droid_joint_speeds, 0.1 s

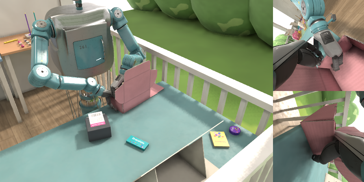R joints 66 28 -110 103 -6 -32 23, 432 5 781, 64 7 -76, -8 100 2, 22, tips 15 29 124, 21 65 125, 4 66 125. L joints 35 18 -43 105 47 -75 -38, 437 17 859, 21 1 -98, -9 100 -1, 0, tips 17 -54 119, 25 -58 124, 5 -43 121. Torso joints 318. Base. Camera 1408 -536 1628, -69 48 -55, 58 81 -2

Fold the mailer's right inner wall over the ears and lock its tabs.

[0.14, 0.01, -0.07, 0.04, 0.11, 0.11, -0.06, 0.77, 0.000, 0.000, 0.000, 0.000, 0.000, 0.000, 0.000, 0.000, 0.000, 0.00, 0.00, 0.00, 0.01, 0.00, 0.00, 0.01, 1.00, 0.000, 0.000, 0.000, 0.004, 0.018, 0.003, 0.000, 0.000, 0.000, 0.000, 0.000, 0.000, 0.00]
